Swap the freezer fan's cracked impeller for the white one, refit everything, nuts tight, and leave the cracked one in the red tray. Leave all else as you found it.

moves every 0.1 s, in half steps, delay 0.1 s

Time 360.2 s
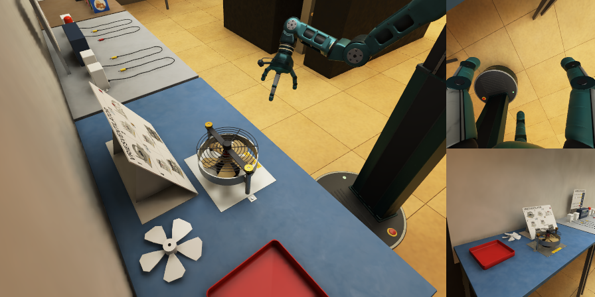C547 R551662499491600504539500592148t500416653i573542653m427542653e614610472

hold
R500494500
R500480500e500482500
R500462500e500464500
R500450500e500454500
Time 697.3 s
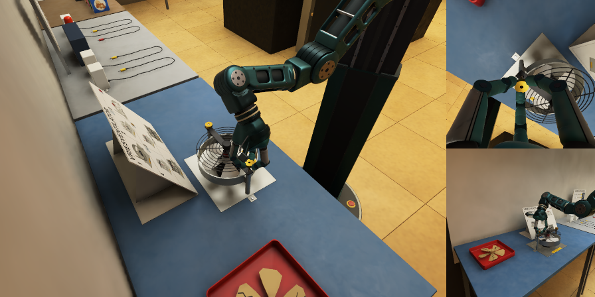C547 R512640372501600500430500572019t500484652i516509652m484509652e557589416

hold
hold
hold
hold
hold
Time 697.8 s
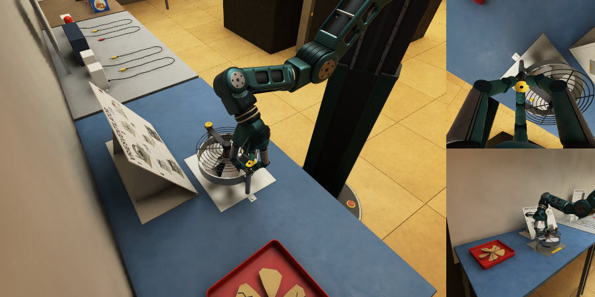C547 R512641372500600500429500570019t500484652i516509652m484509652e557589416

R499502498
R499504498
R499506498
R500508500
R500510500
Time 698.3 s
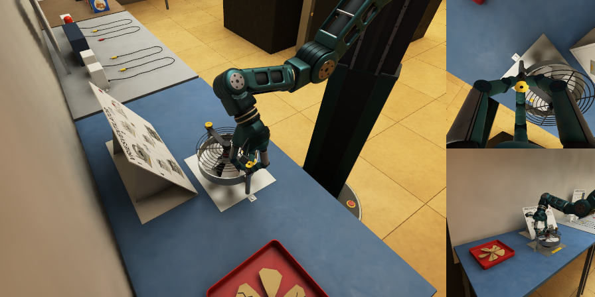C547 R512642372500600500429500570019t500484652i516509652m484509652e557589415

R500512500
R500512500
R500508500
hold
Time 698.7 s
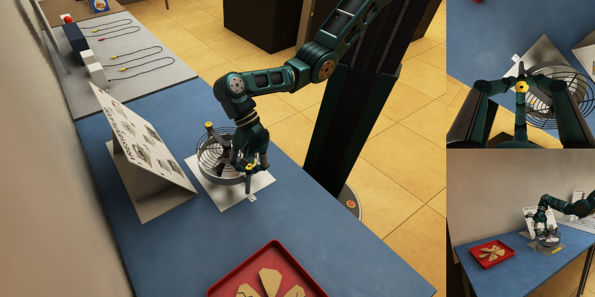C547 R512644372500600500429500570019t500484652i516509652m484509652e557589415

hold
R500500500500544500500t500511495m515492492
R500500500500586500500t500510496i485491492m514493493
R501500502498606501500
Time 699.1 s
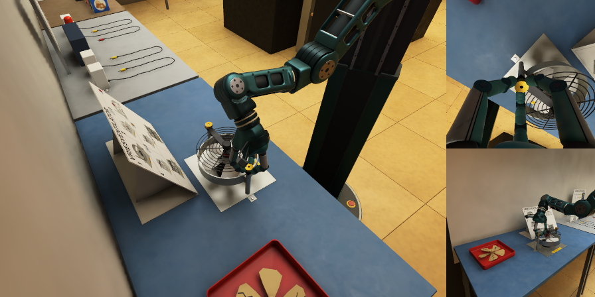C547 R511644371500600500436500577019t500483652i516509652m484509652e558590416

R501500502498606501500i486492492m514493493
R503502501500606500500m513494493
R503502501500608500500m513494494
R503500501500608500500m513494494
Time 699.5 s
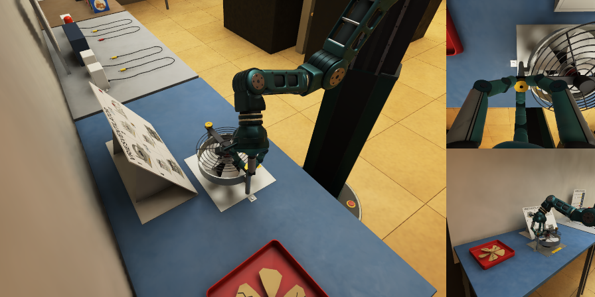C547 R511644371500600500506500600019t500483652i516509652m484509652e569598421

R503500503501602502500t500507497i490494495m510495496
R503500503501566502500t500503499i496498499m503498499
R502500504501520502500t500499500i501500500m499500500
R502502504502460499500t500499500i501501500
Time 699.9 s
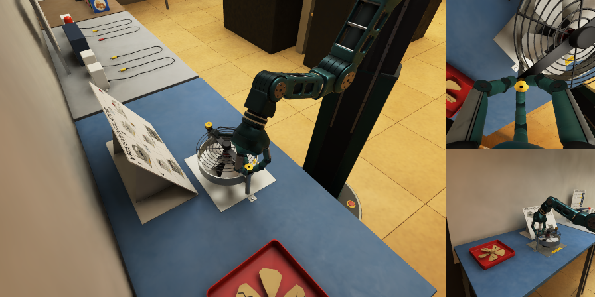C547 R511644371500600500566500575020t500483652i516510652m484509652e576601422

R502502504502412499500t500498499i502501499m499501499
R501502502500388500500t500499499m498501499
R498500501500382500500t500495499i504502500m496503500
R500500500499382498500t500495500i504502501
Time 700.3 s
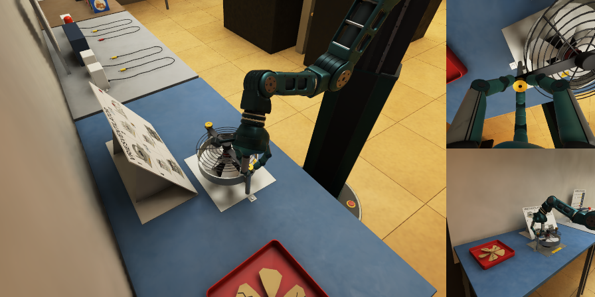C547 R511645372500600501523499597025t500479652i518511651m483510652e571600422

R500498500499382498500t500499500i499500501m501499501
R499498498500384500500t500499501i497498501
R499498498500392500500m504498500
R499498498499428498500t500499500i496497500m504497500
